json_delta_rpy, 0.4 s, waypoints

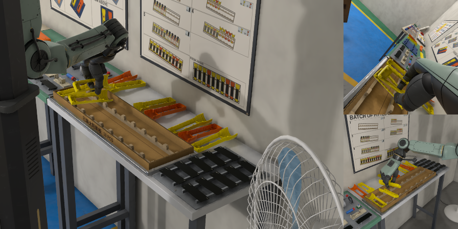R 474 27 70, 9 -4 -99, 53 85 2, 0, tips 20 42 147, 22 70 148, 8 54 75, -13 52 67. Base. Camera -1048 -806 870, 83 31 -46, 36 -93 2

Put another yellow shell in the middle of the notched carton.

{"arm": {"position": {"x": -5.7, "y": -9.8, "z": -0.5}, "rotation": {"roll": -0.2, "pitch": -0.9, "yaw": -0.7}, "thumb": {"thumb_x": -0.1, "thumb_y": 8.9, "thumb_z": -2.1}, "index": {"index_x": 0.0, "index_y": -5.5, "index_z": -2.0}, "middle": {"middle_x": 0.0, "middle_y": -0.1, "middle_z": 0.3}, "ring": {"ring_x": 0.0, "ring_y": 0.0, "ring_z": -0.1}}, "base": {"forward": -0.1, "left": 0.0, "turn_left": 0.0}}
